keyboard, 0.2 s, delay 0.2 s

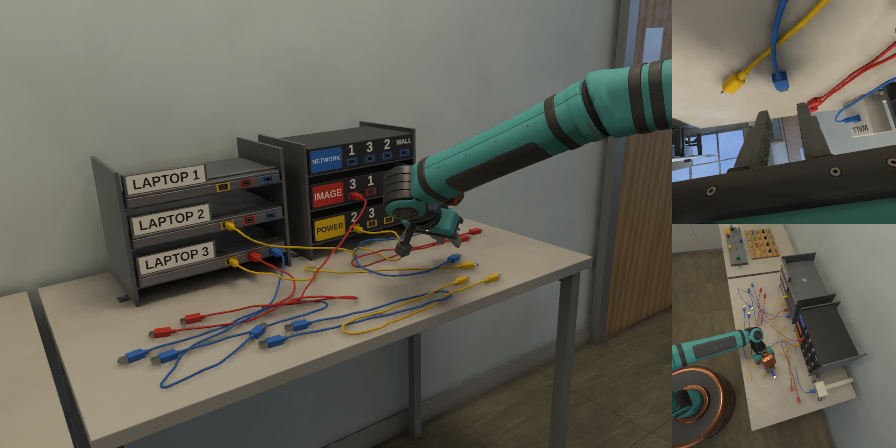R 226 413 1177, 48 64 59, -78 0 63, 28. Camera 471, -1 30 96, 100 5 0

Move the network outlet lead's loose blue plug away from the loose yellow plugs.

> d2 f10 w2
